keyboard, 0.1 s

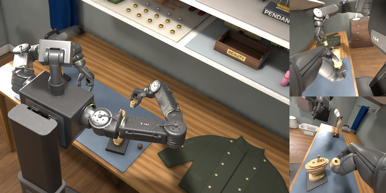R 85 1271 1248, -31 93 -19, -51 0 86, 11, tips 13 23 104, 12 55 105, 6 38 52, -8 35 48, -18 35 43. L -163 1227 1277, -10 87 -48, -97 1 23, 25, tips 13 -14 104, 13 -65 105, 5 -37 62, -8 -34 55, -18 -33 50. Base. Camera 1596, 8 70 71, 99 -11 0

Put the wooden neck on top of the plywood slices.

R> a5 r4 s4 q2 x11 L> x1
